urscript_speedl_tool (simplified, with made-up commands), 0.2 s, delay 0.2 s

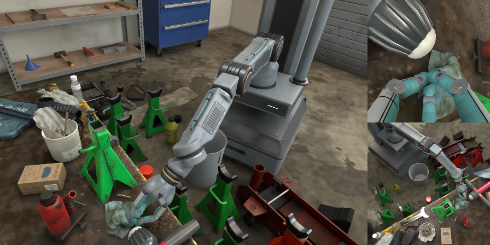R -111 672 422, -58 70 -42, -73 -22 65, 0, tips 0 -6 148, 7 2 149, -8 5 149. Camera 980, 2 60 80, 100 -4 0

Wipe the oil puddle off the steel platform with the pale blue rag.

speedl(in_tool([-0.028, -0.002, -0.029, 0.02, -0.10, -0.01]), a=5)
rq_move(253)
set_thumb([0.000, 0.000, 0.000])
set_index([0.000, 0.000, 0.000])
set_middle([0.000, 0.000, 0.000])
